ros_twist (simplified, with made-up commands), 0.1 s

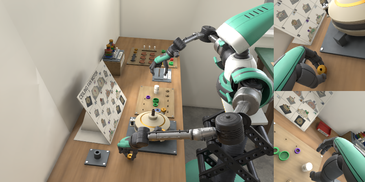R 448 -215 151, 0 1 -100, 100 1 0, 56, tips 15 11 124, 24 82 125, 7 82 126, -10 40 66, -21 39 60. L 554 371 15, -1 0 -100, -70 72 1, 19, tips 15 -29 124, 23 -64 125, 6 -62 125, -10 -43 55, -22 -42 51. Base. Camera 456 1283 926, 7 -85 -52, -99 -10 3

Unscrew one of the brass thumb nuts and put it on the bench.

right_twist: {linear: {x: 0.000, y: 0.000, z: 0.000}, angular: {x: 0.00, y: 0.00, z: 0.00}}
right_gripper: {position: 0.056}
right_thumb: {thumb_x: 0.000, thumb_y: 0.000, thumb_z: 0.000}
right_index: {index_x: 0.000, index_y: 0.000, index_z: 0.000}
right_middle: {middle_x: 0.000, middle_y: 0.000, middle_z: 0.000}
right_ring: {ring_x: 0.000, ring_y: 0.000, ring_z: 0.000}
right_little: {little_x: 0.000, little_y: 0.000, little_z: 0.000}
left_twist: {linear: {x: 0.001, y: -0.001, z: -0.018}, angular: {x: 0.00, y: 0.00, z: 0.00}}
left_gripper: {position: 0.004}
left_thumb: {thumb_x: 0.000, thumb_y: 0.000, thumb_z: 0.000}
left_index: {index_x: 0.000, index_y: 0.000, index_z: 0.000}
left_middle: {middle_x: 0.000, middle_y: 0.000, middle_z: 0.000}
left_ring: {ring_x: 0.000, ring_y: 0.000, ring_z: 0.000}
left_little: {little_x: 0.000, little_y: 0.000, little_z: 0.000}
cmd_vel: {linear: {x: 0.000, y: 0.000}, angular: {z: 0.00}}
